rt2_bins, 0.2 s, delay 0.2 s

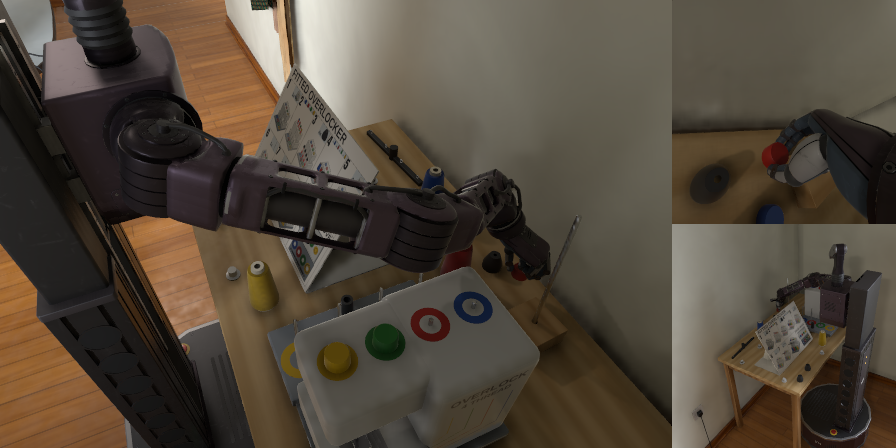R 624 -259 62, 0 0 -100, 70 -72 0, 24, tips 13 21 104, 20 59 105, 5 57 105, -8 34 51, -18 33 45. Base. Camera 98 -644 769, 26 65 -72, 92 -39 -2

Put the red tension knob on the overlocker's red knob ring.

0 112 126 157 129 128 157 226 128 128 128 128 127 128 128 128 128 128 129 128 128 128 128 128 128 128
